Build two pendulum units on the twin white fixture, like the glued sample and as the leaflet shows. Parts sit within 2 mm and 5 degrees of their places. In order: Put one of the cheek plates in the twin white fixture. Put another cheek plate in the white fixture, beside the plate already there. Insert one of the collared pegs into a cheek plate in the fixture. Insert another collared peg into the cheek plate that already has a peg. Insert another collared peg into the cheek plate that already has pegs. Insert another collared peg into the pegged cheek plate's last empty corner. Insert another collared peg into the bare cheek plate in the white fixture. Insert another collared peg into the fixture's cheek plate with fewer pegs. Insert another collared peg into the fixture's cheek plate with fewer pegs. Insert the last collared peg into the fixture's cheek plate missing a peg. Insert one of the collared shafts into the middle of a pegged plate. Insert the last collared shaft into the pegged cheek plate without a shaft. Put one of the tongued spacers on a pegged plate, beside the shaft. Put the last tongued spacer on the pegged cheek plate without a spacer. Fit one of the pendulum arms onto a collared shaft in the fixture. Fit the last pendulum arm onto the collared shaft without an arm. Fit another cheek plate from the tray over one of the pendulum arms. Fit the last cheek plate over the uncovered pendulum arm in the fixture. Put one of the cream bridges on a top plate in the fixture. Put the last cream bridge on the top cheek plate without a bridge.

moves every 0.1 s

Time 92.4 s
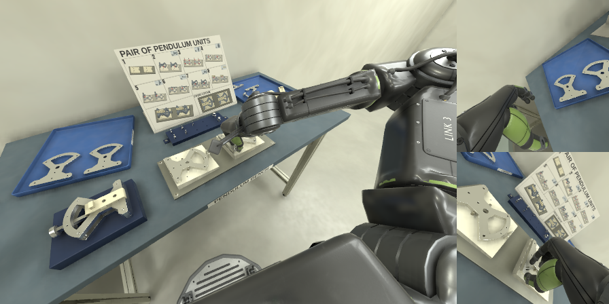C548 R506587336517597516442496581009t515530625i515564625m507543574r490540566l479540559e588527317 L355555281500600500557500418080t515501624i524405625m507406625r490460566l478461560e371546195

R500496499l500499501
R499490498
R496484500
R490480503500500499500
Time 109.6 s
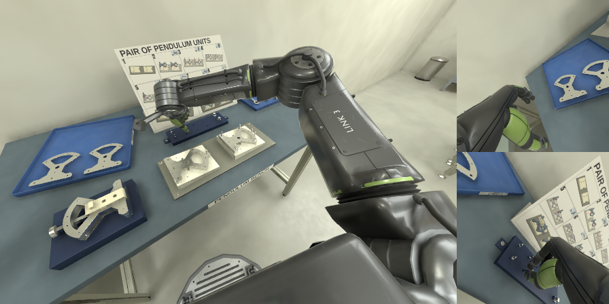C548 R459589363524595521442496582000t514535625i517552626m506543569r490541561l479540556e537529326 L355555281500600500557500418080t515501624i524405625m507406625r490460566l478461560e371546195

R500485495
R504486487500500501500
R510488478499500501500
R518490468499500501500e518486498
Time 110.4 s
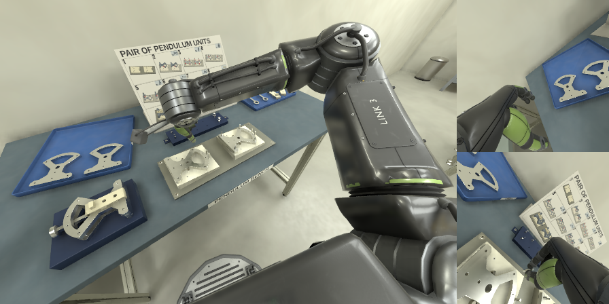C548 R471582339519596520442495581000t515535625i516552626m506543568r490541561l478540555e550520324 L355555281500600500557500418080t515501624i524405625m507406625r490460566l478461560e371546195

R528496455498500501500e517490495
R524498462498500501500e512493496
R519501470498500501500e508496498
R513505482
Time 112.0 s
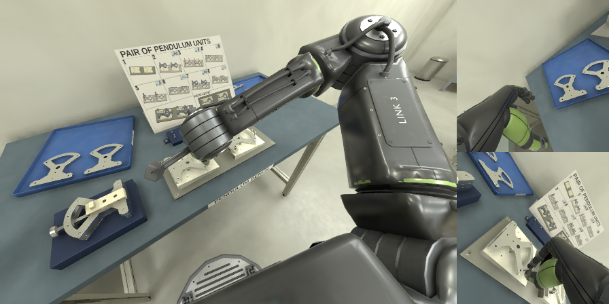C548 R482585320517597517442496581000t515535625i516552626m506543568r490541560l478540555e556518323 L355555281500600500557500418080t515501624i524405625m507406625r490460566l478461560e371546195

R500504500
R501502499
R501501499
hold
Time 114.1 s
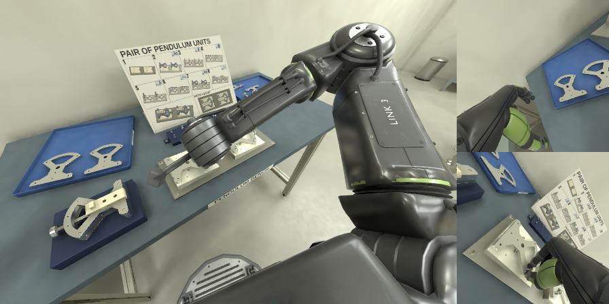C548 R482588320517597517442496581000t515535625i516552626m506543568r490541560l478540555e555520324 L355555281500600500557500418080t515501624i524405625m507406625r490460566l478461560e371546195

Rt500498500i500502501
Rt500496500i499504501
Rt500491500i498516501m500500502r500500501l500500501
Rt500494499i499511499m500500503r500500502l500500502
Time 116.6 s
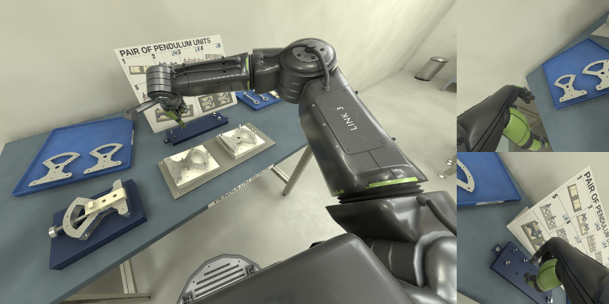C548 R456583364523595520442497582009t515529625i515564625m506543574r491540566l479539559e536526324 L355555281500600500557500418080t515501624i524405625m507406625r490460566l478461560e371546195

R490507525
R496508514501500500500
R500506506
hold
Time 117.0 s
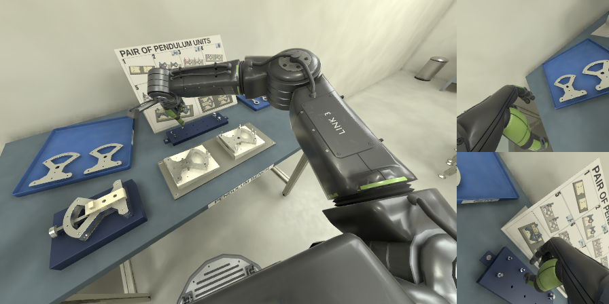C548 R454586370524595520442497582009t515529625i515564625m506543574r491540566l479539559e531529324 L355555281500600500557500418080t515501624i524405625m507406625r490460566l478461560e371546195

hold
hold
Rt500504499i500499500
Rt500506498i500497499m500500498r500501498l500500498
Rt500502500i500499500m500501500r499500500l500499500
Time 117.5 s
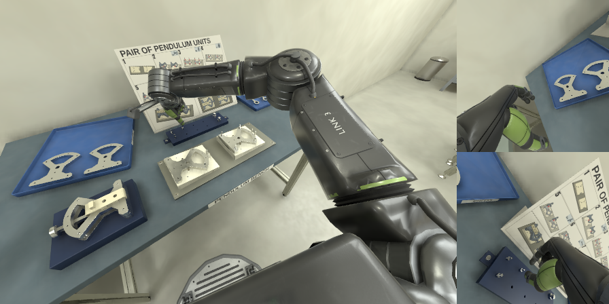C548 R454586370524595521442497582004t515534623i515562625m506543573r490540565l479539558e531530324 L355555281500600500557500418080t515501624i524405625m507406625r490460566l478461560e371546195

Rt500502500i500498500m500501498r500500498l500500499
Ri500498500m500500497r500500498l500500498
Rt500499500i500501500m500500501r500500501l500500501
Ri500501501
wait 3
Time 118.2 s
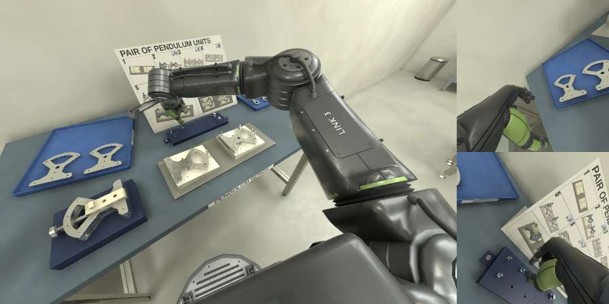C548 R454586370524595521442497582006t515532624i516562626m507544574r490540566l479539560e531530324 L355555281500600500557500418080t515501624i524405625m507406625r490460566l478461560e371546195

hold
R501506499
R501513499
R502515499
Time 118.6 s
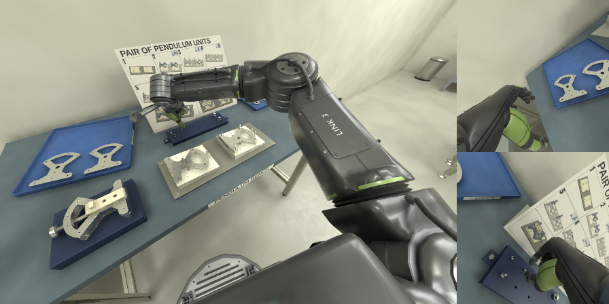C548 R454590370524595521442497582006t515532624i516562626m507544574r490540566l479539560e531531325 L355555281500600500557500418080t515501624i524405625m507406625r490460566l478461560e371546195

R502512499
R501507499
R501502499
hold
Rt501499501
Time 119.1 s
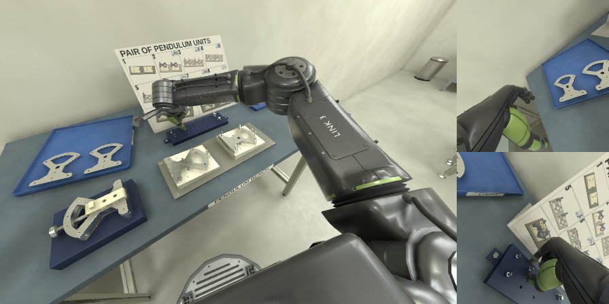C548 R454593370524595521442497582005t515533624i516562626m507544574r490540566l479539560e531533325 L355555281500600500557500418080t515501624i524405625m507406625r490460566l478461560e371546195

Rt501503501i501493500
Rt501504501
Rt501505500i501492499
Rt500507499i500493499
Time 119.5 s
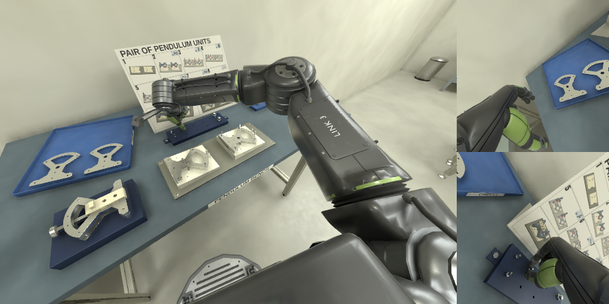C548 R454593370524595520442497582000t515535625i516555626m507544574r490540566l479539560e531533325 L355555281500600500557500418080t515501624i524405625m507406625r490460566l478461560e371546196

Rt500504499i500497499
Rt501506498i501495498m500500499r500500499l500500499
Rm500500497r500500497l501500498
Rl501500497
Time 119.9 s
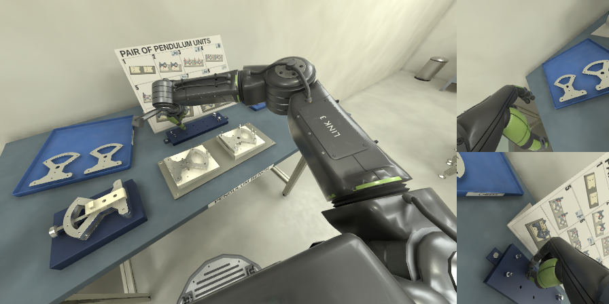C548 R454593370524595521442497582000t514537624i516554626m507544572r490540564l479539558e531533325 L355555281500600500557500418080t515501624i524405625m507406625r490460566l478461560e371546196

Rm500500497r500500497
hold
R501497500m500500498r500501498l500501499
R501493500
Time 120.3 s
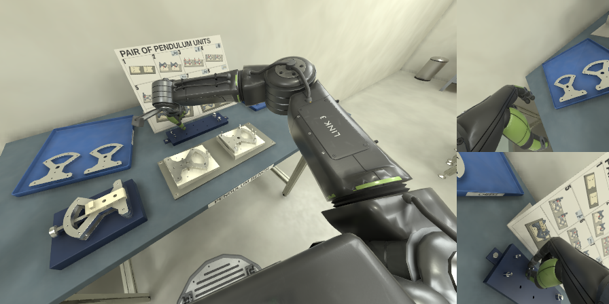C548 R454592370524595520442497582000t514537624i516555626m507544569r490540562l479540556e531533325 L355555281500600500557500418080t515501624i524405625m507406625r490460566l478461560e371546195

R501489500
R501487499
R500486497
R500486495
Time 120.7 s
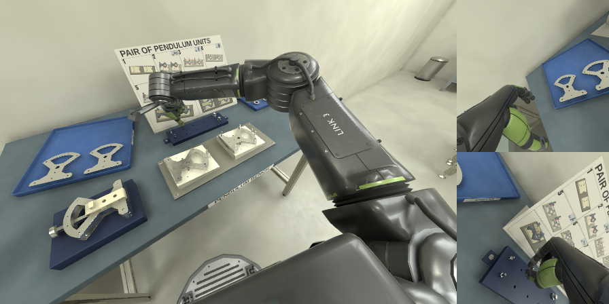C548 R453587369524595521442497582000t514537624i516555626m507544569r490541561l479540556e531531325 L355555281500600500557500418080t515501624i524405625m507406625r490460566l478461560e371546195

R504486487500499501500
R509487478e512486499
R517490467499500502500e520484499
R523492458498500503500e525484499
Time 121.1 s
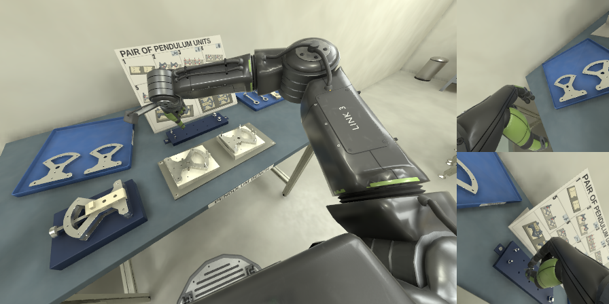C548 R458583358521596520442496581000t515537624i516555626m507544569r490541561l479540556e537525325 L355555281500600500557500418080t515501624i524405625m507406625r490460566l478461560e371546195

R526494454498500503500
R526494455498500502500
R522498461497501502500
R518501470
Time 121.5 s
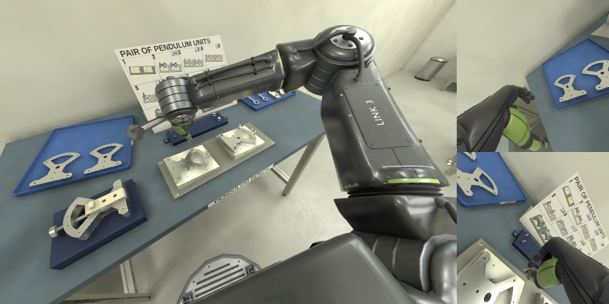C548 R468582341517597518442495582000t515537624i516555626m507544569r490541561l479540556e548521325 L355555281500600500557500418080t515501624i524405625m507406625r490460566l478461560e371546196

R512504482498500500500
R507506492
R504505498499500500500
hold
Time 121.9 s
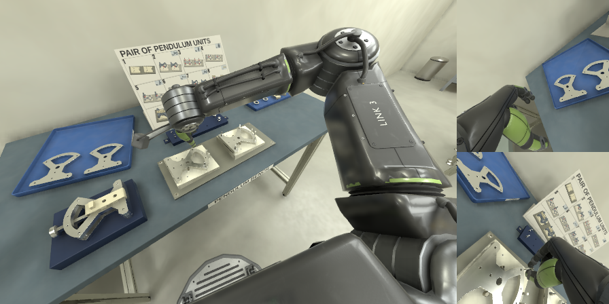C548 R470584337517597516442496581000t515537624i516555626m507544569r490541561l479540556e550522325 L355555281500600500557500418080t515501624i524405625m507406625r490460566l478461560e371546195

R501499499
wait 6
R501500500
R501501500
R501503500e498498499
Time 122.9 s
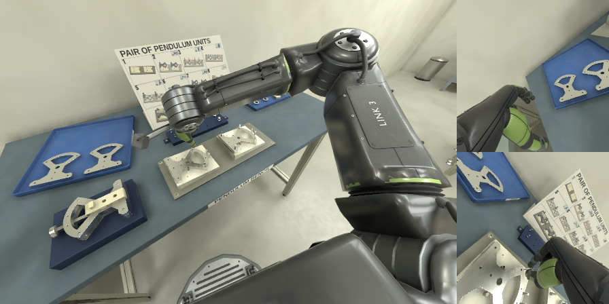C548 R470584337517597516442497581000t515537624i516555626m507544569r490541561l479540556e550522325 L355555281500600500557500418080t515501624i524405625m507406625r490460566l478461560e371546196

R501503499
R501502499
R501502499
hold
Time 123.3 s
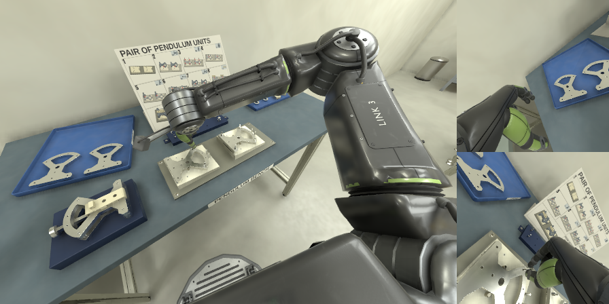C548 R470586337517597516442497581000t515537624i516555626m507544569r490541561l479540556e550522325 L355555281500600500557500418080t515501624i524405625m507406625r490460566l478461560e371546196

R501500500
R501500500
hold
hold
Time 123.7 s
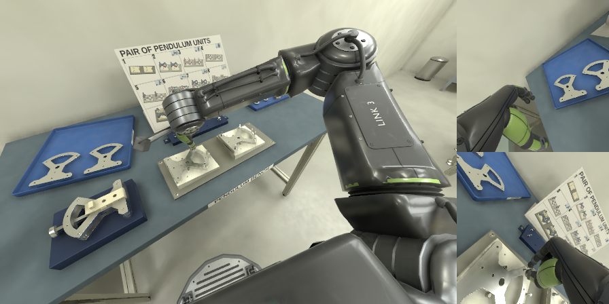C548 R470586337517597516442497581000t515537624i516555626m507544569r490541561l479540556e550522325 L355555281500600500557500418080t515501624i524405625m507406625r490460566l478461560e371546196

R501500499
hold
hold
R502500499
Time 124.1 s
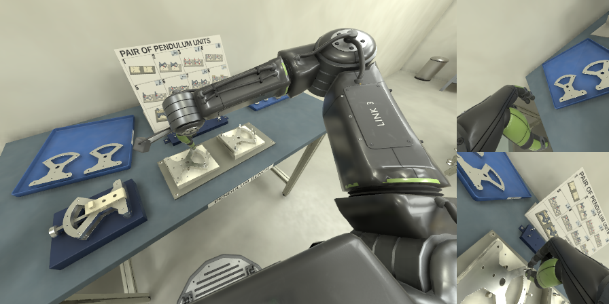C548 R470586337517597516442497581000t515537624i516555626m507544569r490541561l479540556e550522325 L355555281500600500557500418080t515501624i524405625m507406625r490460566l478461560e371546196

hold
R501501500
R501501500t501504499i501494498m500500499l500500499
R501502499
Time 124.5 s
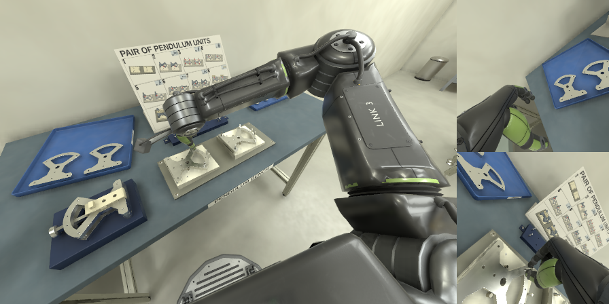C548 R470587337517597516442497581000t515537624i516554626m507544569r490541561l479540555e550523325 L355555281500600500557500418080t515501624i524405625m507406625r490460566l478461560e371546196

R501502499
hold
hold
hold
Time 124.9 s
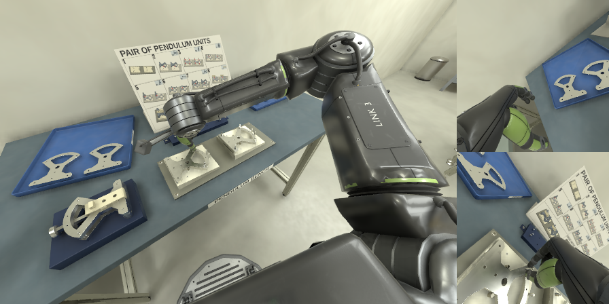C548 R470588337517597516442497581000t515536625i517554626m507544568r490541561l479540555e549523325 L355555281500600500557500418080t515501624i524405625m507406625r490460566l478461560e371546196

Rt500502499i500497499
Rt500501500i500500501
Rt500498500i500502500
Rt500496500i500504499
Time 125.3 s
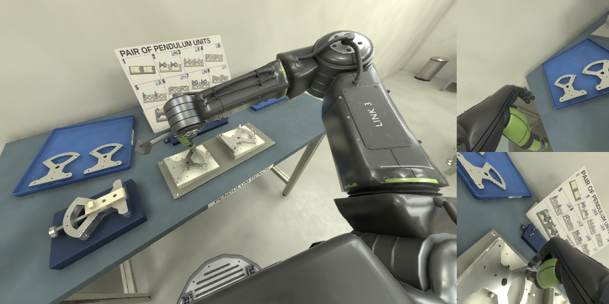C548 R470588337517597516442497581000t515535625i516555627m507544568r490541561l479540555e549523325 L355555281500600500557500418080t515501624i524405625m507406625r490460566l478461560e371546196

Rt500492500i499511500m500500502r500500501l500500501
Rt500494500i499509499m500500504r500500502l500499502
Rt500498500i499505499m500499503l501499503
Rm500500502r500500502
